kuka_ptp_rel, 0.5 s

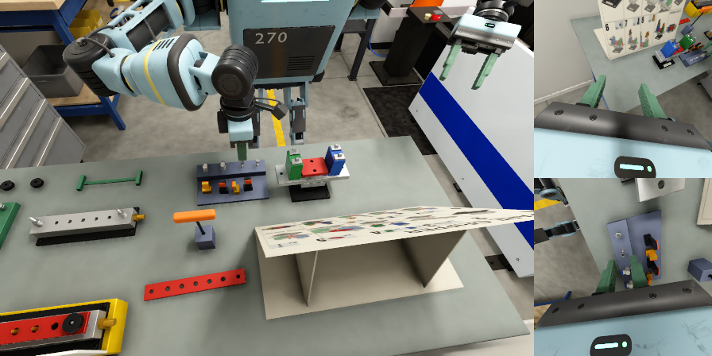R joints 102 40 -76 113 -95 100 -19, 449 -166 93, 0 -1 -100, 100 1 0, 24. L joints 77 107 -45 137 -76 39 -1, 408 338 230, 64 -44 -64, -57 -82 0, 58. Torso joints 440. Base. Camera 858 -165 566, -56 9 -82, 12 99 2

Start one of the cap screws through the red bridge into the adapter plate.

R: PTP_REL {A1 -3.24, A2 0.26, A3 -1.79, A4 -0.43, A5 -3.45, A6 -2.83, A7 -0.55}
L: PTP_REL {A1 0.04, A2 0.05, A3 -0.07, A4 0.00, A5 0.06, A6 -0.04, A7 -0.08}
